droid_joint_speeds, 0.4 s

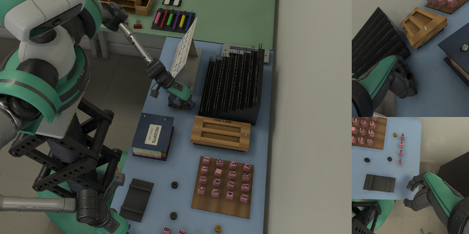R joints 51 111 -63 126 -83 56 -132, 310 -377 148, -36 42 -83, 79 -34 -51, 31, tips 15 24 124, 24 70 125, 6 70 125, -10 40 66, -22 39 60. L joints 13 54 -42 122 13 -64 57, 416 192 -1, 0 0 -100, -100 1 0, 18, tips 17 -24 106, 17 -70 107, 7 -43 74, -10 -40 66, -22 -39 59. Torso joints 274. Base. Camera 562 -761 1184, -11 60 -79, 98 18 0

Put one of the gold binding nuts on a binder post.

[0.00, 0.00, 0.00, 0.00, 0.00, 0.00, 0.00, 0.68, 0.000, 0.000, 0.000, 0.000, 0.000, 0.000, 0.000, 0.000, 0.000, 0.000, 0.000, 0.000, 0.000, 0.000, 0.000, -0.01, -0.01, -0.01, -0.02, -0.02, 0.01, 0.00, 0.81, 0.000, 0.000, 0.000, 0.000, 0.000, 0.000, 0.000, 0.000, 0.000, 0.000, 0.000, 0.000, 0.000, 0.000, 0.000, 0.000, 0.000, 0.000, 0.000]
